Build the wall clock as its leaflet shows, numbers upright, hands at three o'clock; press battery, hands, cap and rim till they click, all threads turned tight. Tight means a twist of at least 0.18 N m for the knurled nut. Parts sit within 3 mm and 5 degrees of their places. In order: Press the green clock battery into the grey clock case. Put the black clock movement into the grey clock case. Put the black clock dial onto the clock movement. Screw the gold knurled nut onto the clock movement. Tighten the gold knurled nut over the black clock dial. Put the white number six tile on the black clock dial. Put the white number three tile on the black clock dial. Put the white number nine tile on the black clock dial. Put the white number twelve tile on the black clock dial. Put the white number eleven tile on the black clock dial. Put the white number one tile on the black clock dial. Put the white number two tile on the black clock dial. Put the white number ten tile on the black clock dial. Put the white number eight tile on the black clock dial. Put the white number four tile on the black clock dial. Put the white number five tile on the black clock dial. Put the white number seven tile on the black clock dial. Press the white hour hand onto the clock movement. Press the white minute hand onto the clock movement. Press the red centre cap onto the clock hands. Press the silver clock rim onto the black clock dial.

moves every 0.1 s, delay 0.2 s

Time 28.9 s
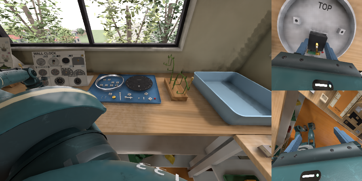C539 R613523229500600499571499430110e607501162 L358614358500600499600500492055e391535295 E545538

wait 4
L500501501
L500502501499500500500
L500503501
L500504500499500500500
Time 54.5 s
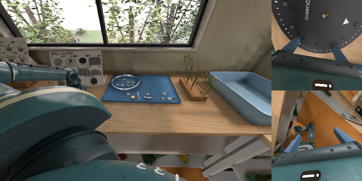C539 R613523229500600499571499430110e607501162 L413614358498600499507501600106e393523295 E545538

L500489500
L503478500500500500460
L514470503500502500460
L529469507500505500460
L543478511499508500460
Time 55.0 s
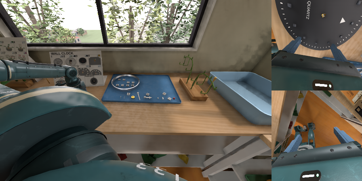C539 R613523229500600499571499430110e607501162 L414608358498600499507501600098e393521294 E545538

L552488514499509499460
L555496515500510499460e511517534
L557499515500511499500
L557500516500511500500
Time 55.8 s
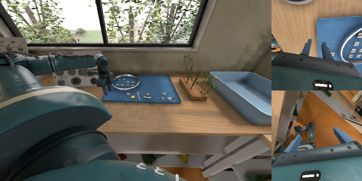C539 R613523229500600499571499430110e607501162 L458600370499600499535501594035e403531317 E545538

L556502515501511499500
L554507515500510500500
L549514514500509500500e541519525
L535522510500507499500e529513515
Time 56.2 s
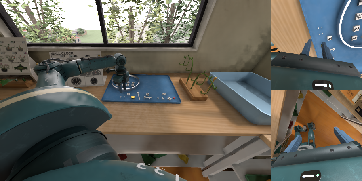C539 R613523229500600499571499430110e607501162 L483600377499600500550500586035e418543333 E545538

L521526506501506499500
L508524502
L502518501
L500509500
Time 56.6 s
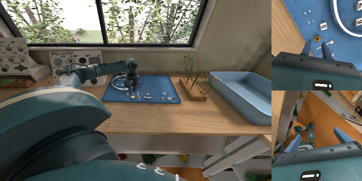C539 R613523229500600499571499430110e607501162 L496610381499600500559501581035e432550341 E545538

L500503500
hold
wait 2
L500501500
L500502500
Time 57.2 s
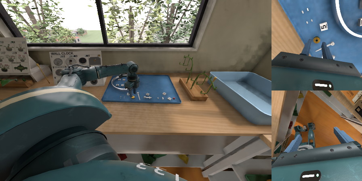C539 R613523229500600499571499430110e607501162 L496613381500600500559500581035e432552341 E545538

L500504500
L500505501
L500506501
L500506500
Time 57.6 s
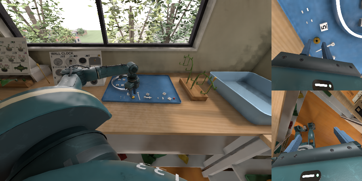C539 R613523229500600499571499430110e607501162 L496614381500600500559500581035e432552341 E545538

L500506500
L500505500
L500506500
L500506500
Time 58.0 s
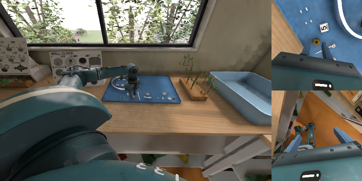C539 R613523229500600499571499430110e607501162 L496617381500600500559500581035e433553341 E545538

L500506500
L500505500
L500505500
L500505500
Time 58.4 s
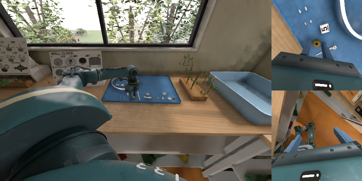C539 R613523229500600499571499430110e607501162 L496620381500600500559500581035e433554341 E545538

L500500500
hold
hold
hold
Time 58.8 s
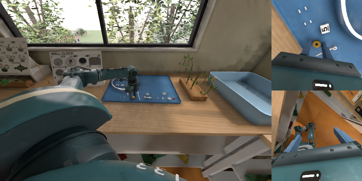C539 R613523229500600499571499430110e607501162 L496620381499600500559500581035e433554341 E545538

hold
hold
L500499500
L500498500500500500477
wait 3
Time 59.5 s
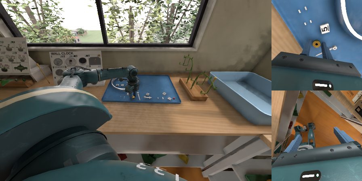C539 R613523229500600499571499430110e607501162 L496620381500600500559500581030e433554341 E545538

hold
hold
L500488500
L499475500
L491463498500494500500
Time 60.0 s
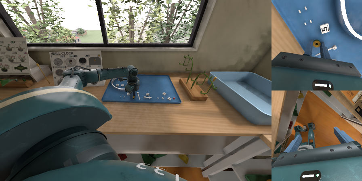C539 R613523229500600499571499430110e607501162 L496620381500600500559500581024e433554341 E545538

L480459495499487501500
L464465492500482500500
L450477490500479500500
L443489488499476500500
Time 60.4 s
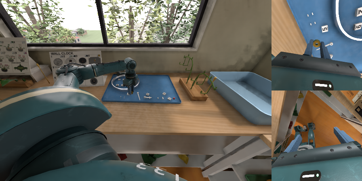C539 R613523229500600499571499430110e607501162 L492605380499600500551500586024e428549339 E545538

L441496488499474500500
L441499488499473500500
L442499487500473500500e470474463
L441499487500472501500
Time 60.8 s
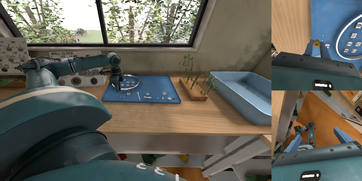C539 R613523229500600499571499430110e607501162 L468599375500600500518500598024e411538327 E545538

L441499488500471500500
L441500488499471500500
L441500488499472500500
L441500488500473501500
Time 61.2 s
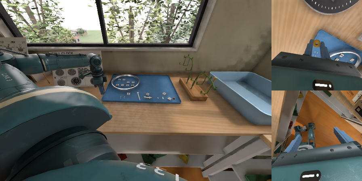C539 R613523229500600499571499430110e607501162 L443599370500600500476500597024e399527310 E545538

L441499489500474501500e490490469
L442500489500476500500
L444502489500478500500
L451504490500482500500
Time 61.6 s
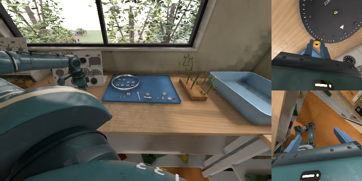C539 R613523229500600499571499430110e607501162 L417599364500600499439500579024e394520297 E545538

L462507492500486500500
L476511495500492501500
L489512499
L497508500
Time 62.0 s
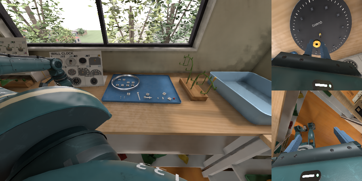C539 R613523229500600499571499430110e607501162 L396601360501600499419501559024e392519289 E545538

L499502500500500500500
hold
hold
hold
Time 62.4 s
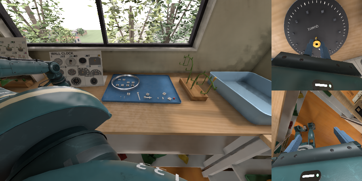C539 R613523229500600499571499430110e607501162 L393604359500600499418500557024e392520290 E545538

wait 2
L501501500
L502501499
L502503499
L500504499
L500505500
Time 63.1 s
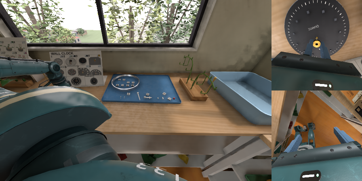C539 R613523229500600499571499430110e607501162 L393605359500600499418500557024e392520290 E545538

L500506500
L500506500
L500505500
L500505500
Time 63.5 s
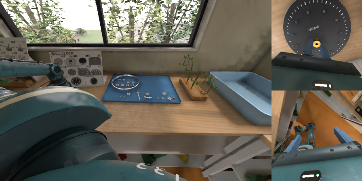C539 R613523229500600499571499430110e607501162 L393607359500600499418500557024e392520290 E545538

L500506500
L500506500
L500506500
L500505500
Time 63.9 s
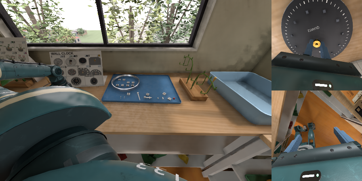C539 R613523229500600499571499430110e607501162 L393610359500600499418500557024e392521291 E545538

L500505500
L500506500
L500506500
L500505500
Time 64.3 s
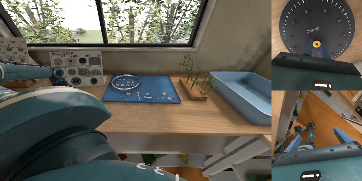C539 R613523229500600499571499430110e607501162 L393612359500600499418500557024e392522292 E545538

L500500500
hold
hold
hold
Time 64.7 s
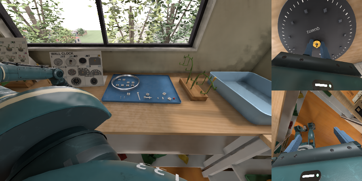C539 R613523229500600499571499430110e607501162 L393613359500600499418500557024e392522293 E545538

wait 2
L500500500500503500500
L500500500500522500500
L500500500500541500500
L499500500500550500500
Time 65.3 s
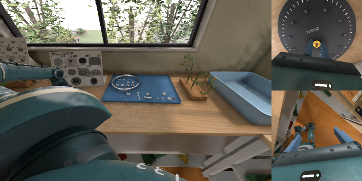C539 R613523229500600499571499430110e607501162 L393613359500600499419500558024e392522293 E545538

L499500500500552500500
L499500500500552500500
L500500500500552500500
L500500500500553501500e498507498
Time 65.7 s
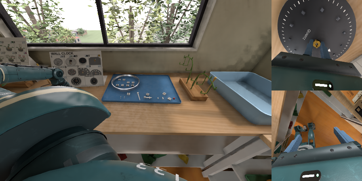C539 R613523229500600499571499430110e607501162 L393613359500600499474501597024e392524292 E545538

L500500500500552501500
L499500500500552500500
L499500500499553500500
L499500500500552501500
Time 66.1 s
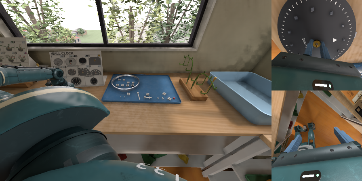C539 R613523229500600499571499430110e607501162 L393613359499600499550501587024e391526290 E545538

L500500500500552501500e498507497
L500500500500552501500
L500500500500552500500
L500500500500552500500
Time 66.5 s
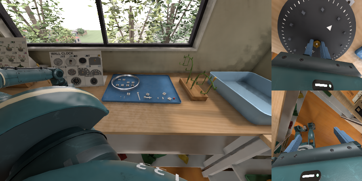C539 R613523229500600499571499430110e607501162 L393613359499600499597501526024e390529290 E545538

L500500500500552501500
L500500501500552501500
L500500501500552501500
L500500500500553501500e499506499
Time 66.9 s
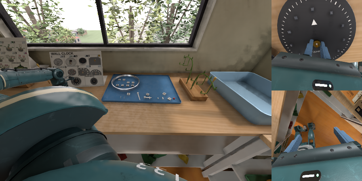C539 R613523229500600499571499430110e607501162 L393613359499600499587500450024e390530289 E545538

L499500500500553500500
L499500500500553500500
L500500500500552500500
L500500500500552501500
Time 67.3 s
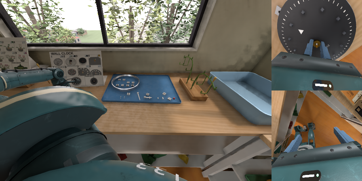C539 R613523229500600499571499430110e607501162 L394613359499600499526499404024e390532289 E545538

L500500500500552500500
L500500500500552500500e499505497
L499500500500552500500
L499500500500553500500
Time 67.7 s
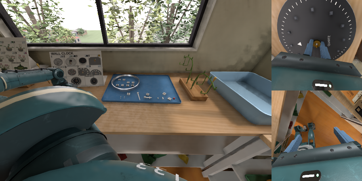C539 R613523229500600499571499430110e607501162 L394613359499600499451499413024e390532288 E545538

L499500500500549500500
L500500499500531500500
L500500499500511500500
hold
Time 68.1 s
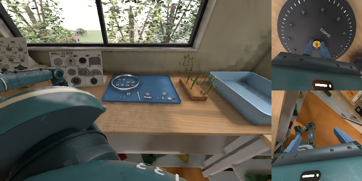C539 R613523229500600499571499430110e607501162 L393613359499600499404499471024e389534288 E545538

hold
L499500500500500500510
hold
hold
